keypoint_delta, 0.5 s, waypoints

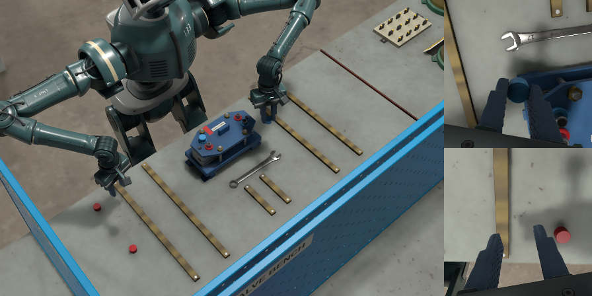R -340 1456 950, 0 100 0, -59 0 -81, 35. L 151 1383 1181, 5 99 -14, -95 0 -31, 23. Base. Camera 2364, 0 80 61, 100 0 0

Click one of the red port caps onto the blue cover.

R424552481490501505507500495 L423503516522501508479501495
